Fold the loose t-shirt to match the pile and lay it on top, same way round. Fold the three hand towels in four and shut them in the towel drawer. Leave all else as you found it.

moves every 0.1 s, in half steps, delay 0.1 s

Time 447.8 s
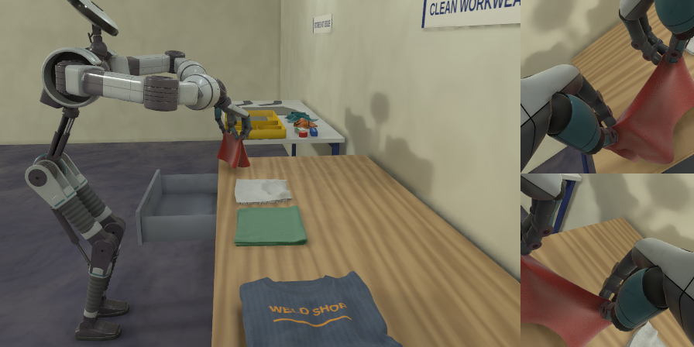C517 R477601762503600502590496544001t520550651i529572654m505571654e417538639 L459601800504600500400504503000t523452653i530429655m506433655e383525903

R459502480498526502500 L493502505500524500500
R459500480498526502500 L495500503500524500500
R462498483498524500500i500485495e498498498 L495500503500522500500
R464500485498522500500e500496498 L495502503500518500500
R470500486498520502500 L497502504500516500500
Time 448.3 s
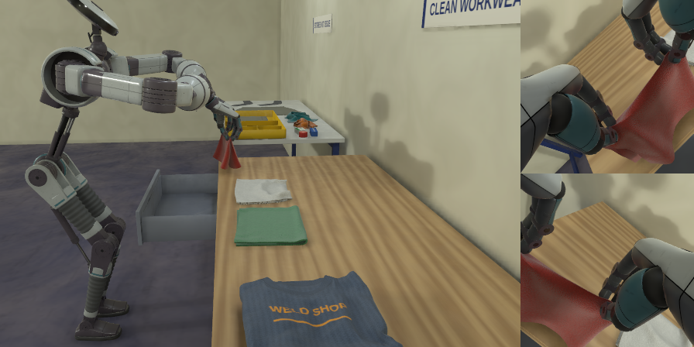C517 R466601758504600502597496523001t520550651i530572654m505570654e416539637 L458601799504600499403504523000t524451653i530429655m506433655e378524907

R474500487498516502500i499485494m501493497 L499502504500514500500
R482498489498514500500 L500500502500512500500
R486500489498512500500 L499500504500508500500
R491500492
L501500506500502500500
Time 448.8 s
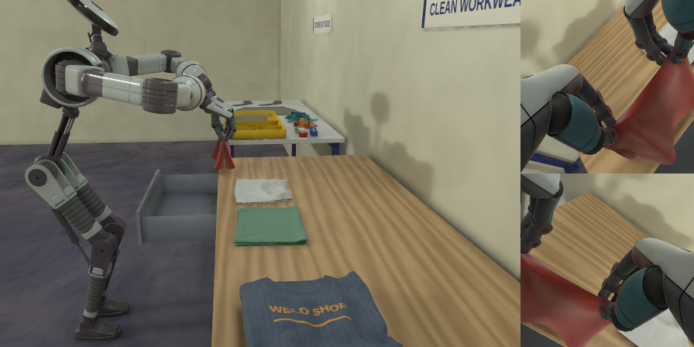C517 R461601757504600501599496511001t520549651i531571654m506570654e416540638 L457601799504600499406504533000t524451653i530429655m506433655e376524908

hold
L501502506
hold
hold
hold
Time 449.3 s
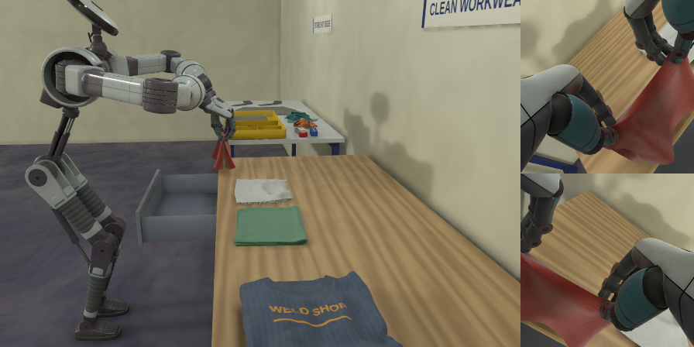C517 R460601757504600501599496511001t520549651i531571654m506570654e416540638 L457601799504600498406504534000t524451653i530429655m506433655e376525909

hold
hold
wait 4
R485506495 L487508504e495494503
R470512497 L471514503
R458518496 L459516503
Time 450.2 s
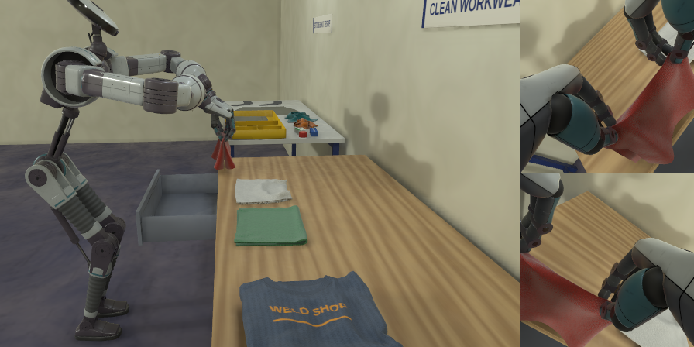C517 R459601757504600501599496511001t520549651i531571654m506570654e416540638 L456601798504600498406504534000t524451653i530429655m506433655e376524909

R454516496e497508495 L455518502
R456516496e496506497 L457518500
R464514497e498506500 L464516499
R478510498 L480510500
L491508503502500502500
